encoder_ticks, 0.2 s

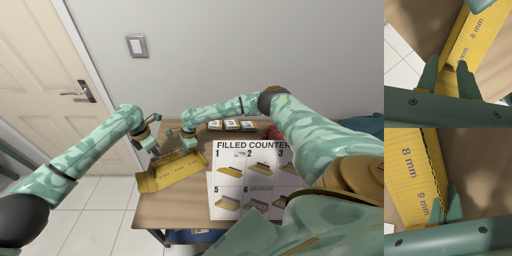R joints 90 47 -107 94 108 -70 -19, 502 -231 40, 3 17 -98, 100 -9 2, 1. L joints 76 -5 -69 64 101 -109 15, 512 -99 124, -1 -20 -98, -99 -12 4, 28. Torso joints 318. Base. Head -33 42. Camera 144 -46 561, 63 -41 -67, -54 -84 0
3073,2578,831,3117,3272,1255,1834,1,2917,1990,1260,2778,3200,811,2222,28,318,0,0,2048,1674,2522

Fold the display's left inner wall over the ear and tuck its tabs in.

3074,2579,830,3117,3272,1254,1835,0,2903,2092,1264,2884,3244,819,2448,28,318,0,0,2048,1674,2522
